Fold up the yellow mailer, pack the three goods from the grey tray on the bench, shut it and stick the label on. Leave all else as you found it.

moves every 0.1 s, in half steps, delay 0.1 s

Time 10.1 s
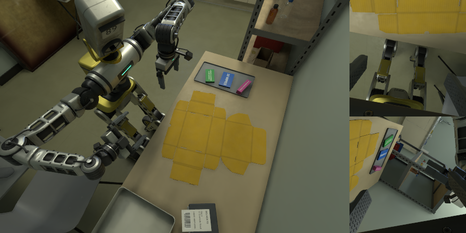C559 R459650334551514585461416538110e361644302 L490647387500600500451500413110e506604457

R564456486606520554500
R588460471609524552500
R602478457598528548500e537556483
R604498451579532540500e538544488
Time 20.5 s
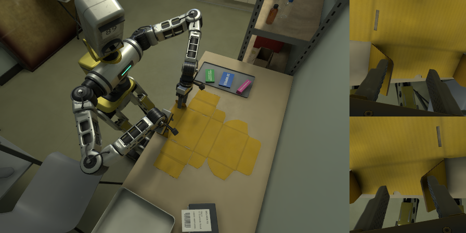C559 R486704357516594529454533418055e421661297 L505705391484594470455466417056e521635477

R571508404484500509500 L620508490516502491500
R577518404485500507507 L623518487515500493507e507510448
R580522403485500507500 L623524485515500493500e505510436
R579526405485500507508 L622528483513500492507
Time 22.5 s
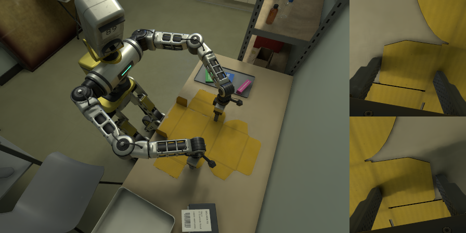C559 R519724318502600503452504413078e446663313 L555724384498600496452495413077e522649447

R504500508497500501500 L496498492503500499500
R504500508495500502500 L496498492505500498500
R504498508492500504500 L496496492508500496500
R504496508492500504500 L496494492508500496500
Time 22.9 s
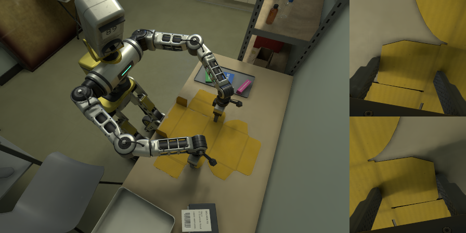C559 R520723319500600500451500413078e448662314 L555724384500600500452500412078e521649444

R503492510494500504500 L496490492505502498500
R505486510 L494484492
R506478513505500498500 L493476489495500502500
R506472513511498493500 L492472487488500504500
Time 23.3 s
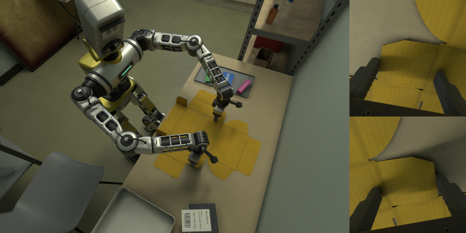C559 R520722319497600495451494413078e450661316 L555722383502600505452506413077e521648442

R507470515516498491500 L492470487485500507500e504484518
R509470518518500489500 L491472484482500511500e504486518
R511476518518500489500 L489478482481500512500
R512484521520498490500 L488484481479502512500
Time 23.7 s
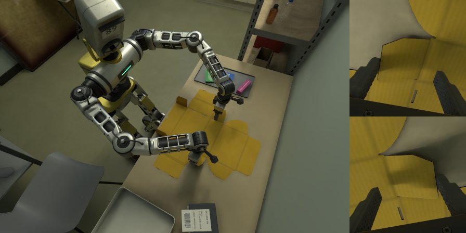C559 R520716320502600503451504413078e447659314 L554715382498600496452496412078e521644445

R517476531524498487500 L483478471476502513500
R525466545526498486492 L476468458474502514493
R530468555529498484500 L471470448471500516500
R529486557531498483475 L470486445471500517477
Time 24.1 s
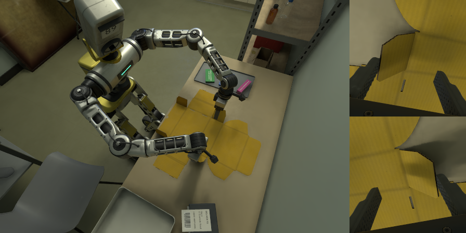C559 R523707325511598518452521415072e446658312 L551707377490598480453478415072e522644450

R526508547532498486500 L475506455473502518500
R520526534530500487483 L480522466473502518484
R516542529525500488500 L484538471476500515500
R517538529520500490500e493528502 L485540469480500510500
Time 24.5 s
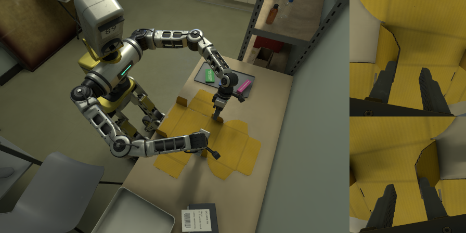C559 R527706333519592535455540420033e445662312 L547706369480591465456460420033e523648451

R515536531511500493500 L483536471488500504500
R516540529 L484542473e497518478
R512544521 L489544477
R508540513 L494540485
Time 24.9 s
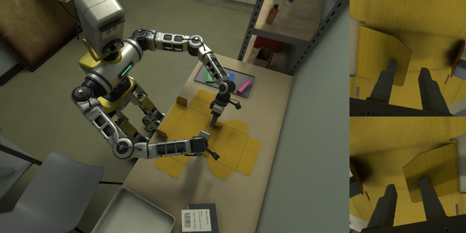C559 R531714340524587543458549424033e446667314 L543714363476587456458450424033e523654449

R504526508 L498526495
R499504502500500500503 L498502499500500500503
R489468494496500505500 L500466513507500498500
R476430483489500509511 L500428530513500494510
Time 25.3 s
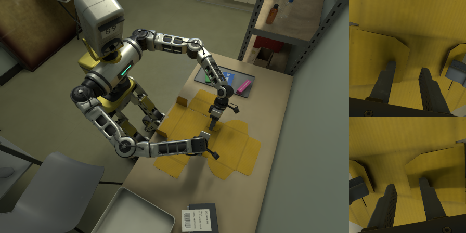C559 R532718341524587543458549424034e447669315 L543719361476587456458450424036e522656447

R457418479479500512500 L494418549521500488500
R436440476472500514513 L488442566528500486512e498426535
R423468467474500514500 L487468582526500486500
R411484457478500514513e445476458 L488484597523500489513
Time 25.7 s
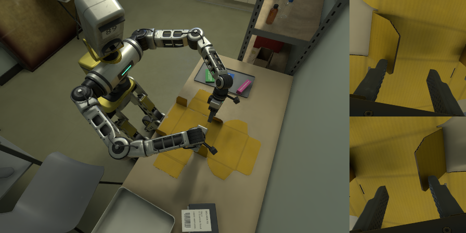C559 R521704336516595528454532417058e440659307 L541704373485595472454468417058e523640457

R404500448483500511500e433480454 L492500609518500491500
R401512443486500510513 L495512613515500493513
R404528440486500510500 L499526614515500494500
R410536437487500508513 L505534608515500493513
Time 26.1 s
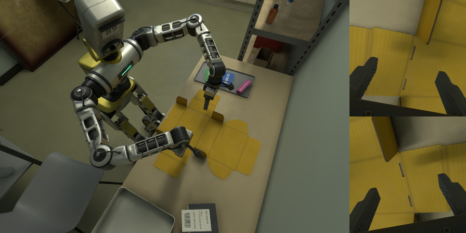C559 R503704327509598516452519414084e428657300 L540704393491598483453481414084e522637470

R421554435487500508500 L512554601515500493500
R437560438487498508500 L517560586515500494500e492512542
R462540462 L514542551510500497500
R486514487497500503500 L507514517
